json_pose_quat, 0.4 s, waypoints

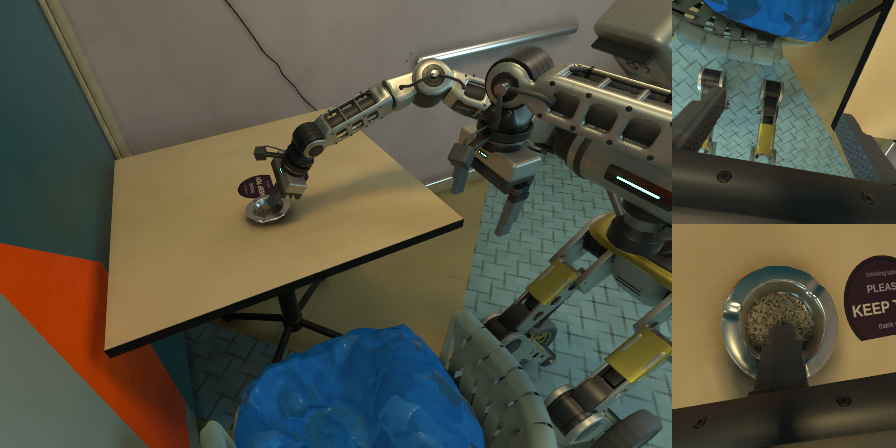R 648 -494 792, 46 -33 -82, -9 -94 33, 0. L 395 -65 962, 0 -10 -100, 0 -100 10, 99. Camera 776 305 1343, -26 -73 -63, -91 40 -8
{"right": {"position": [0.648, -0.494, 0.792], "rotation": [0.174, 0.954, -0.001, 0.243], "gripper": 0.000}, "left": {"position": [0.395, -0.065, 0.962], "rotation": [0.050, 0.999, 0.000, 0.001], "gripper": 0.099}}

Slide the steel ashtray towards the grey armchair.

{"right": {"position": [0.609, -0.464, 0.774], "rotation": [0.153, 0.965, -0.001, 0.214]}, "left": {"position": [0.388, -0.079, 0.938], "rotation": [0.150, 0.989, 0.004, 0.003], "gripper": 0.089}}
